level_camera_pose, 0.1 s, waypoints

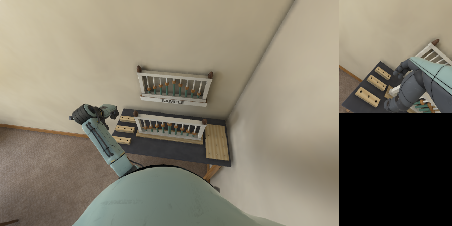R -356 700 477, 0 100 0, 14 0 99, 80, tips 19 7 149, 31 106 150, 8 105 150, -13 48 80. Base. Head -9 53. Camera 1803, 0 79 61, 100 0 0
R411675369500600500514500599080t500500500i500500500m500500500r500500500 B500500500 E500500

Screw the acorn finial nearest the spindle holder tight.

done
